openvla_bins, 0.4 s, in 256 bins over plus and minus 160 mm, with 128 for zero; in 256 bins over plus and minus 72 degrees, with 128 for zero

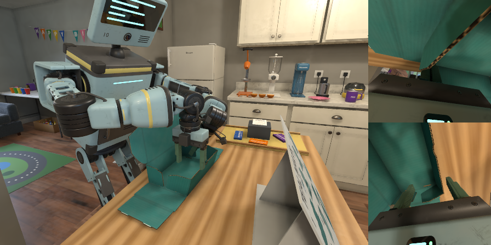R 21 135 647, 2 95 31, 85 15 -51, 80. L 36 136 867, -43 77 48, -47 26 -84, 2. Base. Camera 1274, -1 -95 -30

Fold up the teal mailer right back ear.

91 127 78 129 172 143 47 128 128 128 128 128 128 0 128 128 128
